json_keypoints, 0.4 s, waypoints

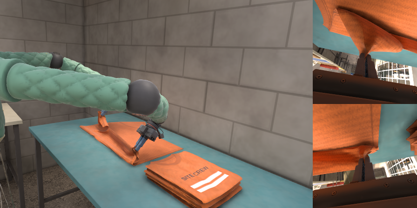R 695 -316 867, -69 0 -72, 0 -100 0, 4. L 753 154 927, -69 1 -72, -1 -100 0, 4. Base. Camera 47 -1157 1343, 66 72 -22, 75 -66 6
{"right": {"points": [778.7, -315.9, 953.6, 695.2, -304.6, 867.3, 695.3, -328.2, 867.4]}, "left": {"points": [835.5, 152.5, 1013.6, 752.4, 141.7, 926.8, 752.6, 165.3, 926.9]}, "base": [0.0, 0.0, 0.000]}

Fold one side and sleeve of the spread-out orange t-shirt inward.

{"right": {"points": [748.0, -318.0, 968.8, 667.4, -308.1, 879.9, 667.3, -328.1, 880.0]}, "left": {"points": [781.6, 152.1, 1050.7, 701.1, 142.9, 961.7, 701.2, 162.9, 961.8]}}
